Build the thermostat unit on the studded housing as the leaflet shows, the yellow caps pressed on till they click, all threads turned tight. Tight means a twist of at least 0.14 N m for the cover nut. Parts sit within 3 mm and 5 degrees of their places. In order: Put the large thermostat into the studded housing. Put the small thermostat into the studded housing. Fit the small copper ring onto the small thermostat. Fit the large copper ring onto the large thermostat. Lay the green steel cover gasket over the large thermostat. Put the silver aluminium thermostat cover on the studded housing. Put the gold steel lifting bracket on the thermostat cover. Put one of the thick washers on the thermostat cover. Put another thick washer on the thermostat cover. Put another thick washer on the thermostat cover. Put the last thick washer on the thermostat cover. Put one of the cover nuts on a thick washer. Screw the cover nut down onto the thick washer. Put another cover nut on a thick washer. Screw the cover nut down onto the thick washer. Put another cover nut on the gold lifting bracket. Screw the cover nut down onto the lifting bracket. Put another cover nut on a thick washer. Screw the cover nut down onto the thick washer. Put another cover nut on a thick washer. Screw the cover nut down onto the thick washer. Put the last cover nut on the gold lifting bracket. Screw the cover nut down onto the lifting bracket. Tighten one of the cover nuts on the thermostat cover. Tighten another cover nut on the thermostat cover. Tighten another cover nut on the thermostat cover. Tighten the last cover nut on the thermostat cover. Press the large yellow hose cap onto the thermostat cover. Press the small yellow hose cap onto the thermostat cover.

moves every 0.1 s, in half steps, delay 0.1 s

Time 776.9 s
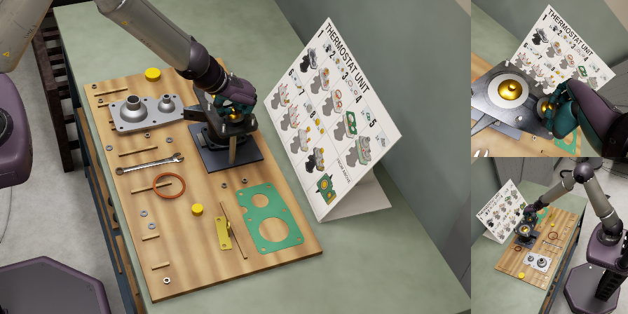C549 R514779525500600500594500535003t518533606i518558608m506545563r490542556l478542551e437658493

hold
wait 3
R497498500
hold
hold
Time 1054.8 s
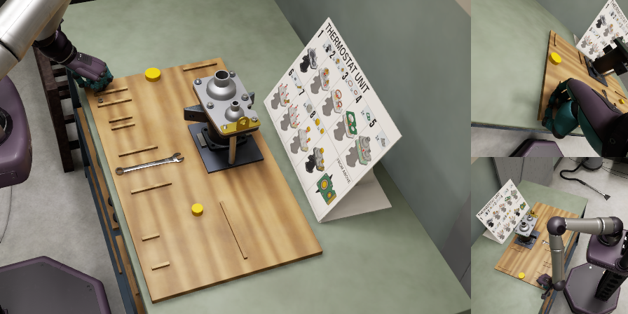C549 R420822589500600500600500506002t518535606i519559607m507544566r491540558l479541553e426696552

Rt500504498m500501498l500501498
hold
Rm500501498r499501499
hold
R498498496500500500500
R507482493500502500500r500502500
R519462485500508500500
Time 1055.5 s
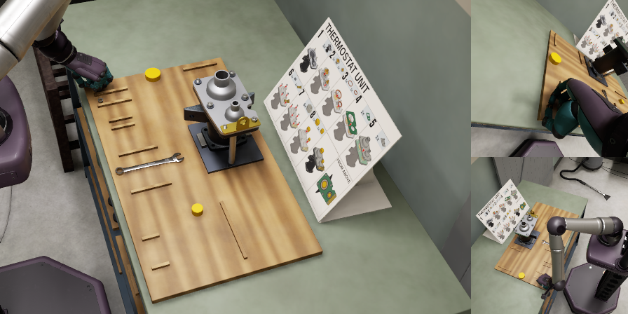C549 R420822589500600500600500506002t518535606i519559607m507545562r490541556l478542551e426695552

R545442476500518500500
R564430464500532500500
R588420454500548500500
R603414446500562500500
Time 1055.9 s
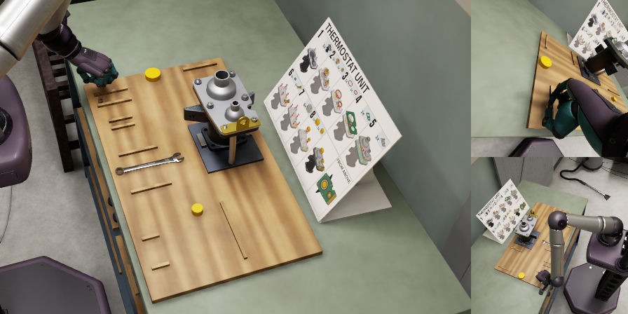C549 R427813585500600500600500494002t518535606i519559607m507545562r490543556l478542551e431687544

R610412442500572500500
R609412443500578500500
R604416445499580499500
R602418445497582500500
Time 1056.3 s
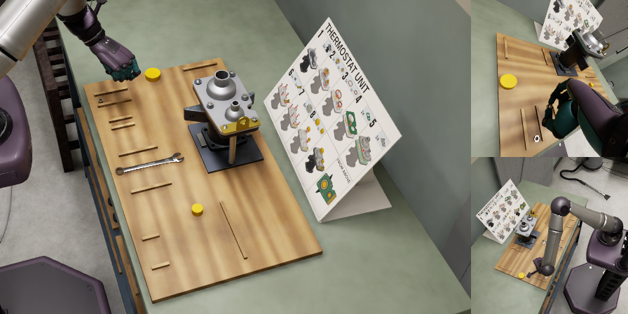C549 R445799576500600500589501455002t518535606i519559607m507545562r490543556l478542551e436678532

R602418445497582500500
R603418446500582500500
R609418443500582500500
R614422440500580500500
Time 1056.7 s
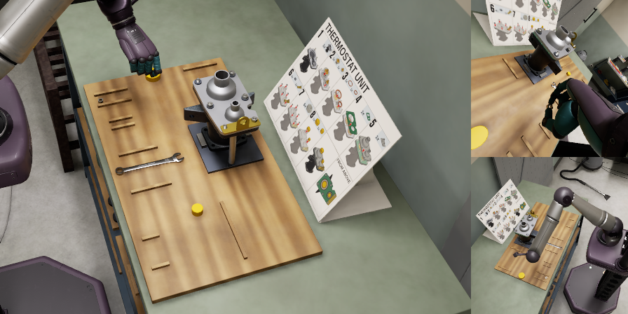C549 R462785568500600500559500419002t518535606i519559607m507545562r490543556l478542551e441674522

R618434436500572500500
R617452437500562500500
R603480443500546500500
R585500454499532499500
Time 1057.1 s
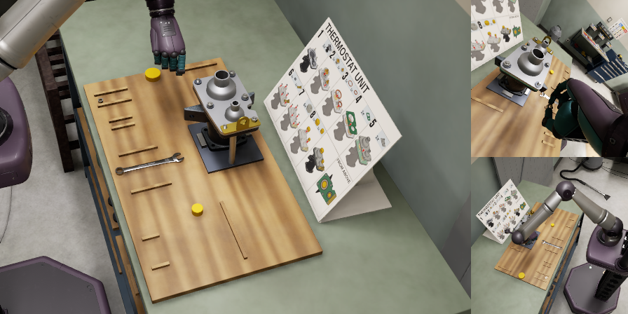C549 R479776559500600500526500403002t518535606i519559607m507545562r490543556l478542551e445674517

R553510470
R526506484
R507502493500502500500
hold
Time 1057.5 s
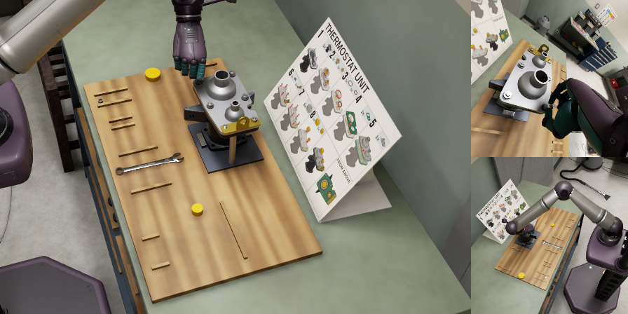C549 R491776553500600500512500401002t518535606i519559607m507545562r490543556l478542551e449678515

hold
hold
R498500496501500499500
R500500494
R500502494
